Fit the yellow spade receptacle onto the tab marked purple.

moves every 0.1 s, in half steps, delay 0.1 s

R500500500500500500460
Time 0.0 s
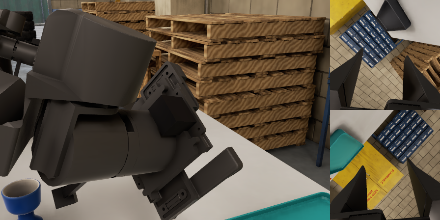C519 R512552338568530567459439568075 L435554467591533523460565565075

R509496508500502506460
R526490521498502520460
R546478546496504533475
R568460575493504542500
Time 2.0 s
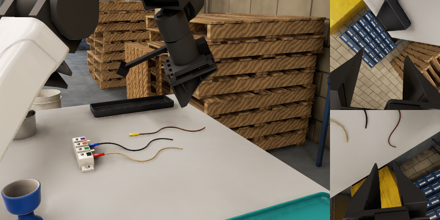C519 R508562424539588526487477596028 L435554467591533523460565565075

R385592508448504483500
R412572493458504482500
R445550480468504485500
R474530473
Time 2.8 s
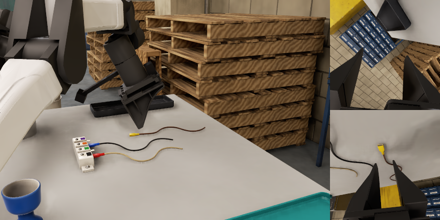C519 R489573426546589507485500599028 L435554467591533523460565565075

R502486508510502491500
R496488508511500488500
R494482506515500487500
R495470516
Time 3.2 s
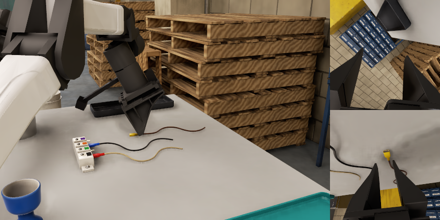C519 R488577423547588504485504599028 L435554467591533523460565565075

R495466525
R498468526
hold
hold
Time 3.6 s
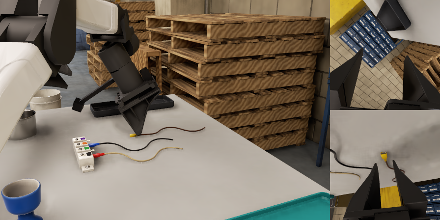C519 R487576425550586509485499599028 L435554467591533523460565565075

R501474508509500495500
hold
hold
R498472507
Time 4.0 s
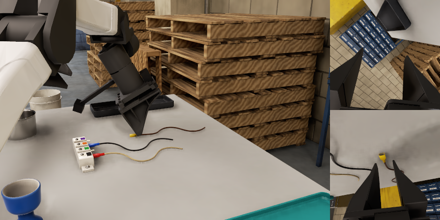C519 R487577425550586509485499599028 L435554467591533523460565565075

R496472508509500495500
R491474505
R489476504
hold
hold
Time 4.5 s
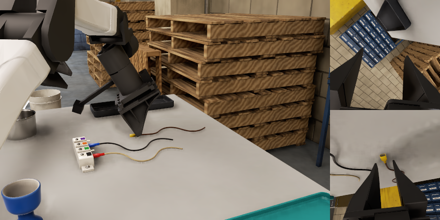C519 R487577425550586509484499599028 L435554467591533523460565565075

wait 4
R497476503505500496500
R494482502503500497500
R496488501
R499492503
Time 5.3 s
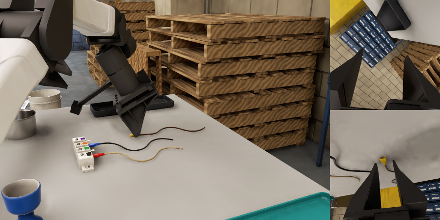C519 R486577425550586510484498599028 L435554467591533523460565565075

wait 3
R496478506506500498500
R492472507506498498500
R488470508
R486470509504496501500
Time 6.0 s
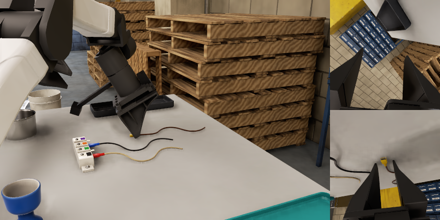C519 R486578425550586509484499599028 L435554467591533523460565565075

R486470509
R488470508
hold
hold
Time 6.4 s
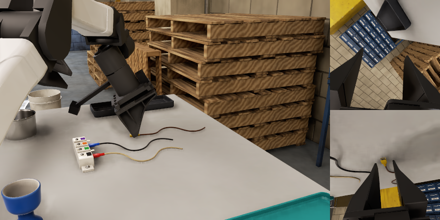C519 R485577425550586510483499599028 L435554467591533523460565565075

hold
R490480507
R489484506
R489490506
R489494506504498499500
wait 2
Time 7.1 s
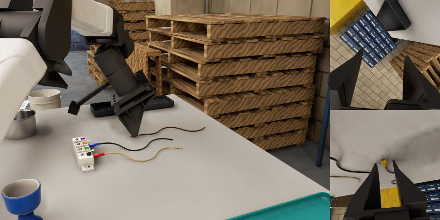C519 R485578425550586509483499599028 L435554467591533523460565565075

R491488505504498501500
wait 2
R495488504504498499472
R498488501504500499500
R500488500502500499500
R499488496
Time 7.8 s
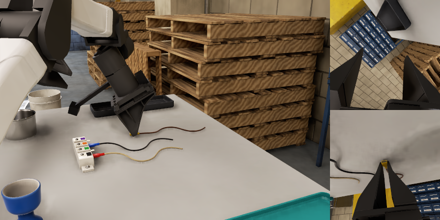C519 R485578425550586510483498599009 L435554467591533523460565565075

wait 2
R499470498502500499500
R497454499504498499500
R489442493504494501500
R478432484505488503500
R462430472505482503500
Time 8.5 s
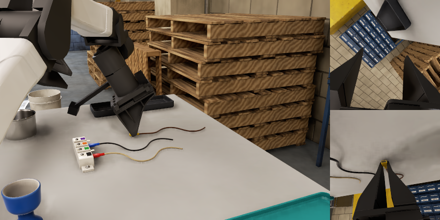C519 R484577424550586509483500599009 L435554467591533523460565565075

R444440457506480504500
R431464455504478505500
R427486463504478505500
R434500477504478505500
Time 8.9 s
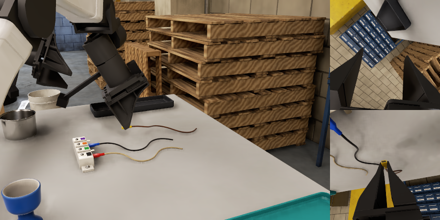C519 R478570417548587512476500597009 L435554467591533523460565565075

R446504488506480504500
R463498495507486502500
R477490501510494497500
hold
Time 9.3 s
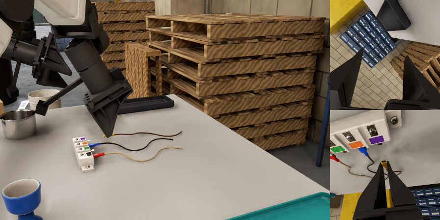C519 R471574412545588513468502595009 L435554467591533523460565565075

hold
hold
hold
hold
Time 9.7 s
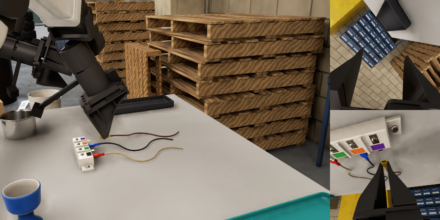C519 R470574413545588515468501595009 L435554467591533523460565565075

R492484501508498498500
R484486497
R479488494510496497500
R476488497
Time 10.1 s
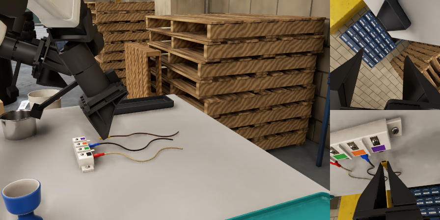C519 R469575412545588515467501594009 L435554467591533523460565565075

R480488502511496496500
R485486507
hold
R496482508
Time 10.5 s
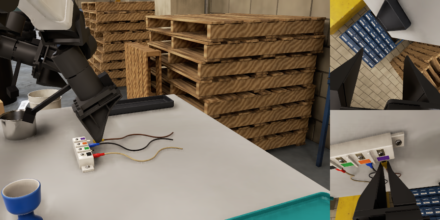C519 R466576411545588517465500594009 L435554467591533523460565565075

hold
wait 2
R496476499506500498500
R492474496
R491474497
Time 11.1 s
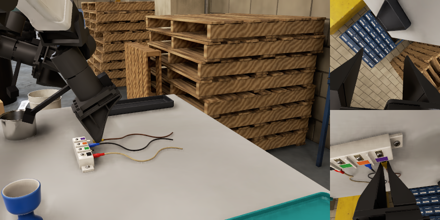C519 R466576411545587518465499594009 L435554467591533523460565565075

R491476497503500497500
hold
R496482495501500497500
hold
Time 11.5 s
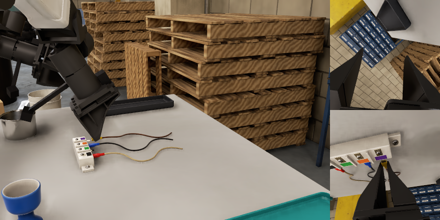C519 R465575411545587519464498593009 L435554467591533523460565565075

hold
R499482504506500498500
R499482509508500498500
R500484506
R499488504
R499488503506500498500
hold
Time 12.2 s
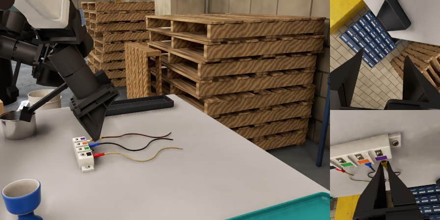C519 R465575412545587519464498593009 L435554467591533523460565565075

hold
hold
R497484499503500497500
R497484497
R494484496501500497500
R492484494501498497500
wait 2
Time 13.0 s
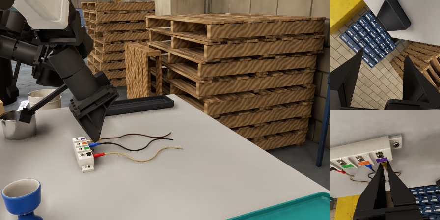C519 R465575411545587519464498593009 L435554467591533523460565565075

hold
R465496482493494511500
R435506466486490523500
R401510446476486537500
R374514429469484546500
R371514426467484546500
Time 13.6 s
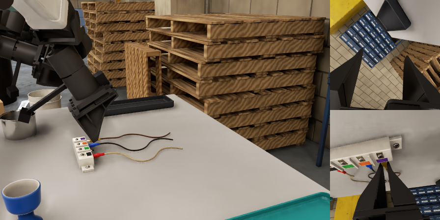C519 R463575411544588519463499593009 L435554467591533523460565565075

R374514427
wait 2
R359516415462478552500
R338518401458476558500
R309520376447472570500
R277520349436470582500
R247514321425468593500
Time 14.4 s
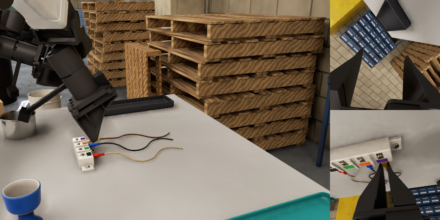C519 R462575410543588518464498593009 L435554467591533523460565565075

R223510299416466605500
R220506296413464610500
R221504298414462612500
R223502299412468612500
R223502299411476608500
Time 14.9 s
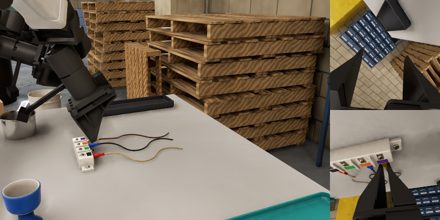C519 R461576410542589518463499593009 L435554467591533523460565565075

R227506298413476603500
R236512299417474594500
R236514299419464593500
R235516302419458595500
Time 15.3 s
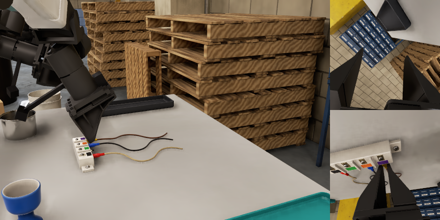C519 R460576410540590517464498593009 L435554467591533523460565565075

R235512302418460598500
R238510307418464598500
R262514329425468587500
R292518355436472575500
R325520380447474563500
R358518405458478551500
R389516430468482538500
R422512454477486526500
R454506475488492514500
R484498497496498501500
R512490511504502492500
R536480520510506484500
R538478521509506482500
R533480519
R514486512505502490500
R495492504501498496500
R492492502499498498500
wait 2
R499492503499498498510
R501492502499498498508
